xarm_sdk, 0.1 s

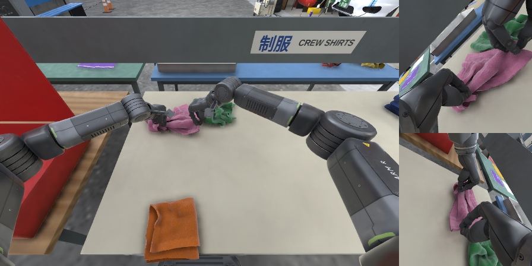R 584 7 878, 5 0 -100, 47 88 2, 0, tips 12 39 124, 22 50 125, 8 51 125, -13 47 122, -28 49 109. L 597 165 852, 7 -1 -100, -98 17 -7, 0, tips 13 -46 123, 21 -48 125, 4 -52 126, -13 -47 122, -28 -48 109. Base. Head 0 45. Camera 105 1 1354, 66 0 -75, 0 -100 0
right.set_servo_cartesian([583.8, 7.1, 877.6, 178.8, 2.5, 151.8])
right.set_gripper_position(0)
right.move_thumb(12.5, 38.5, 124.1)
right.move_index(21.5, 49.7, 125.3)
right.move_middle(7.6, 51.1, 125.3)
right.move_ring(-12.9, 46.9, 121.9)
right.move_little(-27.7, 48.6, 109.2)
left.set_servo_cartesian([596.9, 164.6, 851.7, -176.1, 0.1, -100.0])
left.set_gripper_position(0)
left.move_thumb(12.6, -46.5, 123.4)
left.move_index(21.5, -47.7, 124.8)
left.move_middle(4.0, -52.0, 126.2)
left.move_ring(-12.8, -47.0, 121.6)
left.move_little(-27.6, -48.4, 109.1)
base.move(0.0, 0.0, 0.0)
head.move(0.0, 45.1)

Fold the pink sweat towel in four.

right.set_servo_cartesian([577.2, -5.8, 880.3, 178.9, 1.9, 147.9])
right.move_thumb(21.2, 82.1, 97.9)
right.move_index(18.3, 25.7, 112.1)
right.move_middle(4.8, 38.0, 118.3)
right.move_ring(-12.9, 46.7, 121.9)
right.move_little(-27.8, 48.5, 109.2)
left.set_servo_cartesian([584.8, 167.6, 864.8, -176.2, 0.1, -100.0])
left.set_gripper_position(3)
left.move_thumb(21.7, -86.8, 97.5)
left.move_index(17.8, -23.6, 111.1)
left.move_middle(4.7, -37.1, 117.9)
left.move_ring(-12.8, -46.8, 121.5)
left.move_little(-27.5, -48.4, 109.1)
base.move(0.0, 0.1, 0.0)
